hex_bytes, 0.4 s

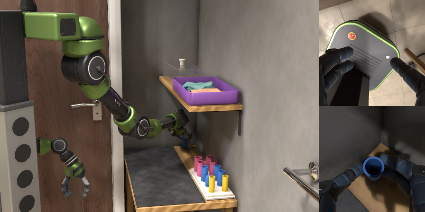R 133 686 2052, 41 70 59, 82 0 -58, 22, tips 0 -19 145, 12 20 146, -12 22 147. L -371 836 1704, 0 100 0, 98 0 -18, 56, tips 0 37 145, 12 -36 147, -12 -36 146. Base. Camera 1480, 0 24 97, 100 0 0

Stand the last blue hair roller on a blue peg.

82A8077D87F47E57F4F0D8007F38058008008008008008008008008008008008008F2800800800800800800800800800800800800
